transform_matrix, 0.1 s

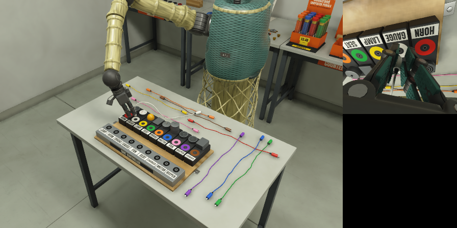R 747 -350 107, -20 24 -95, -72 -70 -2, 14. Base. Camera 1792 375 1034, -72 -34 -60, -41 91 -1
matrix: 0.667 -0.717 -0.205 0.747 -0.674 -0.697 0.244 -0.350 -0.318 -0.025 -0.948 0.107; gripper: 0.014
base: 0.000 0.000 0.000

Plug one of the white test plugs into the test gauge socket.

matrix: 0.667 -0.716 -0.205 0.747 -0.674 -0.697 0.244 -0.349 -0.318 -0.024 -0.948 0.101; gripper: 0.000
